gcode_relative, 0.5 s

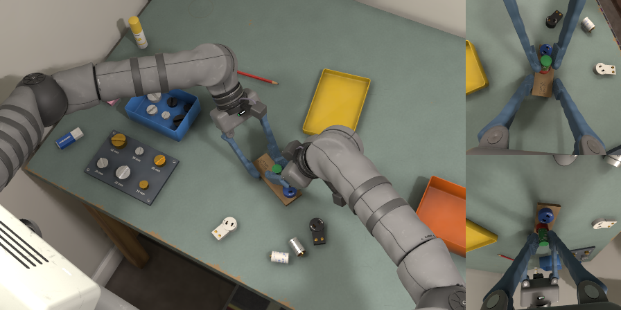R 524 -24 47, 4 52 -85, -100 7 0, 19. L 536 19 20, -22 -53 -82, -92 38 0, 42. Camera 45 -366 1238, 34 33 -88, 52 -84 -11

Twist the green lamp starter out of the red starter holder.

T1 G91 G1 X0.5 Y0.1 Z-0.3 A-0.1 B0.0 C12.0 S0.0
T2 G91 G1 X0.0 Y0.0 Z0.0 A0.0 B0.0 C0.0 S28.0
